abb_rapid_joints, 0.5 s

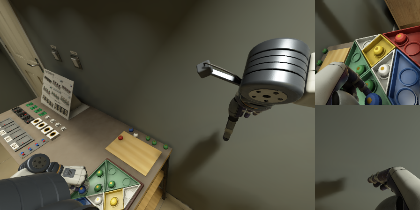R joints 115 20 -91 114 -101 93 -82, 469 5 467, 0 0 -100, 100 -9 0, 96, tips 15 -12 123, 21 106 124, 4 106 125, -13 107 122, -28 104 102. L joints -51 26 46 108 87 -77 -88, 168 465 72, 0 0 -100, -63 78 0, 14, tips 15 -26 124, 15 -65 125, 7 -44 67, -10 -41 60, -21 -41 55. Torso joints 826. Base. Camera 124 45 750, 67 40 -62, 51 -86 0
T_ROB_R: MoveAbsJ [115.3,19.9,-90.5,114.0,-101.4,93.3,-81.9], vmax, fine, tool0;
T_ROB_R: g_MoveTo 96.0;
T_ROB_R: Set_thumb [14.9,-12.0,123.1];
T_ROB_R: Set_index [21.1,105.6,124.2];
T_ROB_R: Set_middle [3.9,106.3,125.3];
T_ROB_R: Set_ring [-12.5,106.7,121.6];
T_ROB_R: Set_little [-28.1,104.4,102.2];
T_ROB_L: MoveAbsJ [-51.2,26.5,46.1,107.6,87.3,-76.8,-87.5], vmax, fine, tool0;
T_ROB_L: g_MoveTo 13.6;
T_ROB_L: Set_thumb [15.1,-26.0,124.0];
T_ROB_L: Set_index [14.9,-65.2,125.2];
T_ROB_L: Set_middle [6.6,-43.9,67.0];
T_ROB_L: Set_ring [-9.8,-41.3,60.1];
T_ROB_L: Set_little [-21.4,-40.6,54.5];
Set_torso [826.5];
Set_base [0.0,0.0,0.0];

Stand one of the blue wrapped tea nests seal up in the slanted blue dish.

T_ROB_R: MoveAbsJ [115.4,19.8,-90.5,113.8,-101.4,93.3,-81.9], vmax, fine, tool0;
T_ROB_L: MoveAbsJ [-52.5,21.5,45.5,107.3,84.9,-82.7,-100.3], vmax, fine, tool0;
T_ROB_L: g_MoveTo 0.2;
T_ROB_L: Set_thumb [16.2,-41.6,119.9];
T_ROB_L: Set_index [17.8,-49.6,120.1];
T_ROB_L: Set_middle [6.6,-44.7,63.1];
T_ROB_L: Set_ring [-10.7,-42.8,56.1];
T_ROB_L: Set_little [-21.5,-41.9,51.5];
Set_base [-0.1,0.0,0.0];
